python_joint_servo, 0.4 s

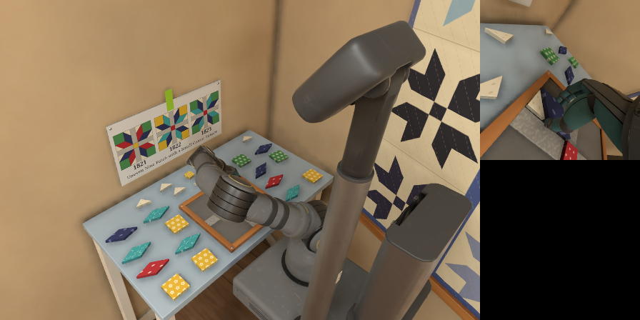R joints -68 54 -75 111 18 52 81, 445 -45 854, 0 0 -100, -2 -100 0, 35, tips 13 15 104, 17 62 106, 4 63 105. Torso joints 488. Base. Camera -220 557 1691, 55 -55 -63, -70 -72 1
arm.servo_j([-1.184, 0.947, -1.301, 1.945, 0.322, 0.910, 1.414])
arm.gripper.move(0.035)
arm.move_thumb(0.013, 0.015, 0.104)
arm.move_index(0.017, 0.062, 0.106)
arm.move_middle(0.004, 0.063, 0.105)
torso.move(0.488)
base.move(0.000, 0.000, 0.000)

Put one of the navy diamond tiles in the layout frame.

arm.servo_j([-1.175, 0.959, -1.286, 1.939, 0.330, 0.904, 1.421])
arm.gripper.move(0.020)
arm.move_thumb(0.014, 0.024, 0.103)
arm.move_index(0.018, 0.056, 0.104)
arm.move_middle(0.003, 0.060, 0.104)
